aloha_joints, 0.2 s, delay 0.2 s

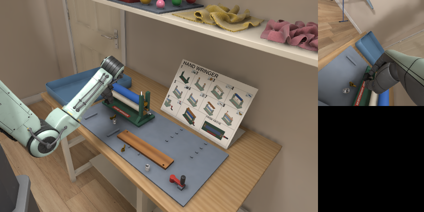R joints 59 14 106 37 -97 -79, 453 -377 136, 16 -27 -95, 90 44 2, 8, tips 19 36 149, 21 74 150, 8 54 76, -14 51 68. Torso joints 727. Base. Camera -455 -267 713, 77 -32 -56, -34 -94 6
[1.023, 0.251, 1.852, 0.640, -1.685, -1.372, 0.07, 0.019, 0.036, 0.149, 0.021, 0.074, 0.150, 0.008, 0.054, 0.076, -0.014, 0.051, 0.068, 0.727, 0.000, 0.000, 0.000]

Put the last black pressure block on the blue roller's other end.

[1.100, 0.451, 1.700, 0.667, -1.752, -1.425, 0.00, 0.021, 0.049, 0.145, 0.023, 0.062, 0.146, 0.008, 0.054, 0.076, -0.014, 0.051, 0.068, 0.727, 0.000, 0.000, 0.000]
